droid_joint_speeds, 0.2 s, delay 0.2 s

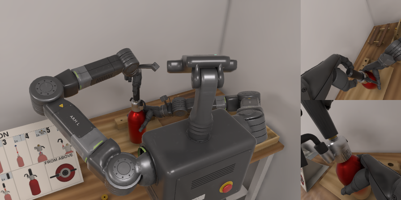R joints 60 45 -83 109 44 -20 91, 454 2 121, -12 83 -55, 99 14 1, 90, tips 14 -2 125, 21 108 122, 4 98 126, -13 100 123, -28 99 105. L joints 113 27 -94 105 83 -66 51, 458 -5 315, 1 1 -100, -85 53 0, 32, tips 15 -23 125, 23 -69 125, 6 -70 125, -10 -42 58, -22 -41 52. Torso joints 362. Base. Camera -443 359 1002, 71 -34 -61, -43 -90 1

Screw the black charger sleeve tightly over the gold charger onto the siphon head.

[0.00, 0.00, 0.00, 0.00, 0.00, 0.00, 0.00, 0.21, 0.000, 0.000, 0.000, 0.000, 0.000, 0.000, 0.000, 0.000, 0.000, 0.000, 0.000, 0.000, 0.000, 0.000, 0.000, 0.14, -0.64, -0.15, -0.44, 0.23, -1.06, 1.76, 0.67, 0.000, 0.000, 0.000, 0.000, 0.000, 0.000, 0.000, 0.000, 0.000, 0.000, 0.000, 0.000, 0.000, 0.000, 0.000, 0.000, 0.000, 0.000, 0.00]
